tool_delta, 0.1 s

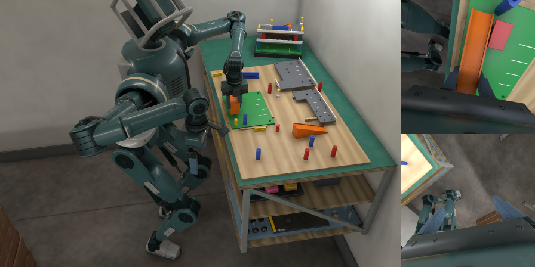R -40 814 823, 0 100 0, -22 0 -98, 110. L 106 1009 1338, 0 100 0, 99 0 14, 39. Base. Camera 1071, -3 66 75, 100 4 0

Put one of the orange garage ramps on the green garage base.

L500498501500500500490 B500500500
